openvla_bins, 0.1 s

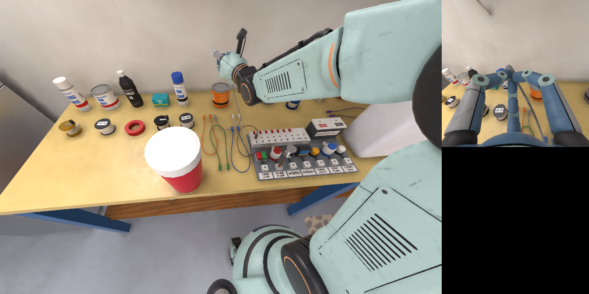R 0 -322 534, -38 -68 62, 72 21 67, 4, tips 0 -15 147, 6 0 140, -9 -1 141. Base. Head -5 55. Camera 639, 0 -57 -82

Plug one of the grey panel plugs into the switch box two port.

127 119 107 145 135 115 6 128 128 128 128 128 128 128 128 128 128 128 128 128 128
